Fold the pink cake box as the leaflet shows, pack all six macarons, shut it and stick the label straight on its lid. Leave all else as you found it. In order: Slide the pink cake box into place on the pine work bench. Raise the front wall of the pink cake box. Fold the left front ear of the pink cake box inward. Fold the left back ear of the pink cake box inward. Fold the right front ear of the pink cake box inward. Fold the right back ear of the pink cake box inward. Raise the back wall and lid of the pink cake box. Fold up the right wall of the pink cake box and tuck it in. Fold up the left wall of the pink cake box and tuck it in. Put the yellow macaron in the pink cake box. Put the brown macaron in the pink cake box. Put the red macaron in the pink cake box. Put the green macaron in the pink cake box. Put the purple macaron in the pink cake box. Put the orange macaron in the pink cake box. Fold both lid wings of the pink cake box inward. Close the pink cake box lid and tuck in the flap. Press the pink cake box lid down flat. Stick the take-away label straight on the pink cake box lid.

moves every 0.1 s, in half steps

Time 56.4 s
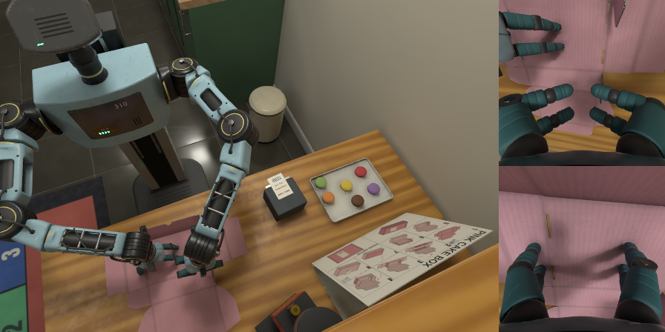C562 R425748289500600500593500537112t519434631i519566631m481566631r481434631e352671299 L463724281483598495594517529020t519518609i519482609m481482609r481518609e493651355

Rr500502502
hold
Rt499500500 Lt500503504i500497504m500497504r500503504
Rm500499500 L498500499t500514515i500485516m500485516r500514515
Lt500530521i500467522m500467522r500532521
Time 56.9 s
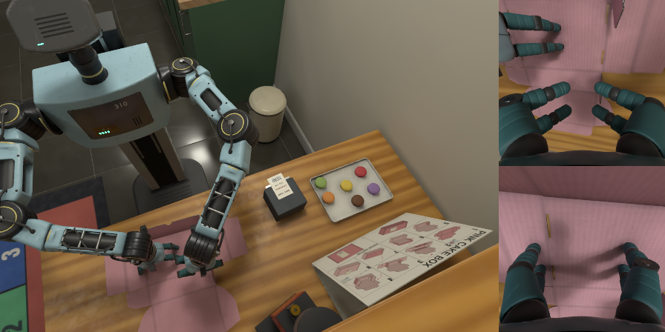C562 R425747289500600500593500537112t518434631i519565631m481566631r481434632e353671299 L463724281484598495594517529037t518527620i519474619m481474619r481526619e493651355

Lt500540517i500462518m500462518r500538518
Rr500503500 Lt500532506i500469508m500469508r500532508
Ri500500501 Lt500518500
Li500489499m500489499r500510499
hold
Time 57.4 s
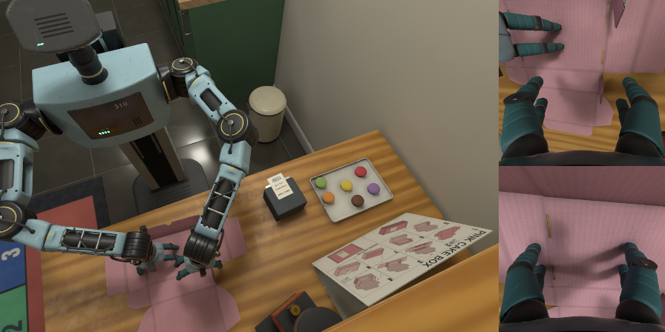C562 R425748289500600500593500537112t518434631i519566632m481566631r481434631e353671299 L463724281484599495594517529112t518566631i519436631m481436631r481564631e493651355

Rt500502500i500497500m500496501r500505501 Lr500503500
R497504503t500512500i500488499m500487500r500513500 L497500503i500499500m500499500
R497486503 L492500505501500498500
R493464502501500496500t500513501i500487501m500486501r500514501 L486500508
R487442499503502493500t500512500i500487500m500487500r500513500 L484500509501500496500
